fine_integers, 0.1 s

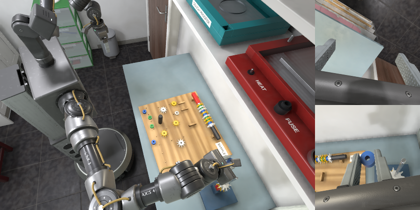R 495 -729 323, 80 -10 -59, -13 -99 -1, 25. L 349 190 334, 0 0 -100, 0 100 0, 110. Base. Camera 144 -731 1017, 30 46 -83, 84 -54 1
49544,-72862,32332,27533,-1814,13910,2483,34922,18988,33367,13,-31411,4,11000,0,0,0

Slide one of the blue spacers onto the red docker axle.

48295,-76796,33397,27367,-1867,13975,0,34955,18966,33373,14,-31410,1,11000,0,2,-4
